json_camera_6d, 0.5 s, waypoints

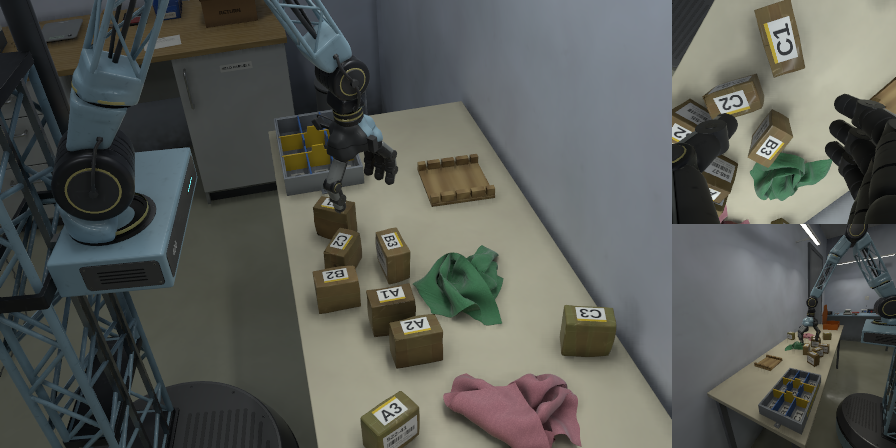R 51 -80 1470, 14 74 66, 67 -56 48, 103, tips 0 -64 176, 30 62 178, 0 62 178, -30 63 178. Camera 1019, -9 -78 -61
{"arm": {"position": [0.051, -0.080, 1.470], "rotation": [-0.724, -0.377, 0.578, 0.675, -0.561, 0.480], "gripper": 0.103, "thumb": [0.000, -0.064, 0.176], "index": [0.030, 0.062, 0.178], "middle": [0.000, 0.062, 0.178], "ring": [-0.030, 0.063, 0.178]}}

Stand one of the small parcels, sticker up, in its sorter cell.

{"arm": {"position": [0.108, 0.050, 1.320], "rotation": [-0.405, -0.535, 0.741, 0.905, -0.348, 0.243], "gripper": 0.104, "thumb": [0.000, -0.065, 0.176], "index": [0.030, 0.063, 0.178], "middle": [0.000, 0.063, 0.178], "ring": [-0.030, 0.063, 0.178]}}
